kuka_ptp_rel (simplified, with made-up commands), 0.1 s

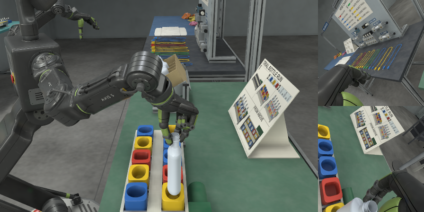R joints 110 98 -65 48 91 -105 -61, 222 -731 266, -1 0 -100, 97 26 -1, 15, tips 15 31 124, 24 61 126, 6 61 125, -10 43 56, -22 42 51. L joints 108 95 -67 133 71 -88 52, 372 412 337, 30 11 -95, -89 -32 -32, 96, tips 15 12 123, 21 -106 124, 4 -106 125, -13 -107 122, -28 -104 102. Torso joints 354. Base. Camera -144 -1337 654, 43 81 -39, 88 -48 -2

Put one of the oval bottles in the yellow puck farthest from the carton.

R: PTP_REL {A1 -0.02, A2 0.21, A3 -0.28, A4 0.54, A5 0.36, A6 0.18, A7 0.36}
R: GRIP(0.4)
